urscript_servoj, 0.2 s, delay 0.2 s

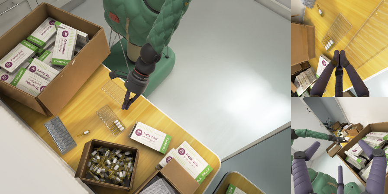R joints 17 2 22 110 71 76 44, 466 -99 318, 24 97 -7, 97 -24 -3, 102. L joints 26 -7 59 85 -57 2 174, 548 374 43, 59 4 -80, -40 -85 -34, 4. Torso joints 49. Camera 830 632 884, -39 -24 -89, -64 76 8
servoj([0.3045, 0.0431, 0.3911, 1.9133, 1.2415, 1.3182, 0.7703]) # right
rq_move(0) # right
servoj([0.4455, -0.1253, 1.0321, 1.4788, -0.9905, 0.0340, 3.0283]) # left
rq_move(245) # left
set_torso([0.049])

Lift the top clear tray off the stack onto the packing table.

servoj([0.3045, 0.0430, 0.3913, 1.9135, 1.2424, 1.3172, 0.7699]) # right
servoj([0.4831, -0.1923, 1.1859, 1.4068, -1.0028, 0.0041, 3.0136]) # left
rq_move(255) # left
